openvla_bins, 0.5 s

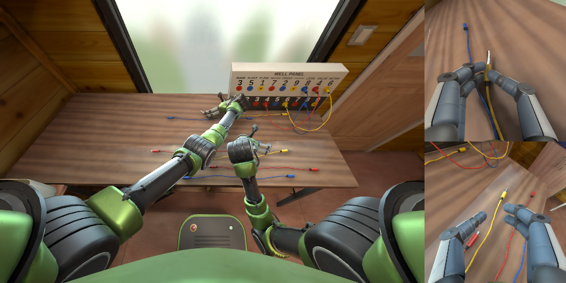R 231 17 648, 79 7 61, 53 42 -73, 29, tips 0 -24 146, 12 22 147, -12 23 147. L -20 -177 866, -83 20 52, 38 -49 79, 2, tips 0 -5 139, 12 -24 146, -12 -24 150. Base. Head 0 56. Camera 638, 0 -55 -83

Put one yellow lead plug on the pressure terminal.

128 128 128 128 128 128 58 128 128 128 128 128 128 128 128 128 128 116 110 128 128 128 0 128 128 128 128 128 128 128 128 128 128 128 128 128 128
